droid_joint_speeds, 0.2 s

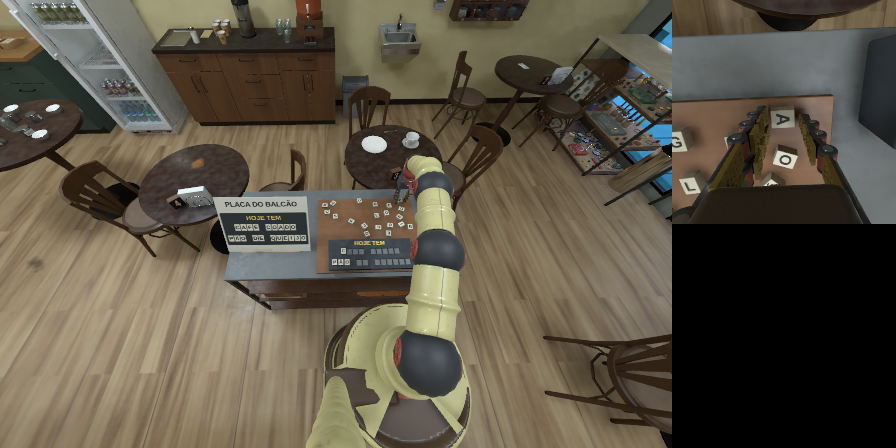R joints 14 75 13 40 0 51 -14, 806 -199 42, 1 -1 -100, 0 -100 1, 39. Torso joints 453. Base. Head -2 59. Camera 52 187 1068, 50 -1 -86, -3 -100 0

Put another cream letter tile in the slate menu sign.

[0.00, 0.00, 0.00, 0.00, 0.00, -0.01, 0.00, 0.80, 0.000, 0.000, 0.000, 0.00, 0.00, 0.00]
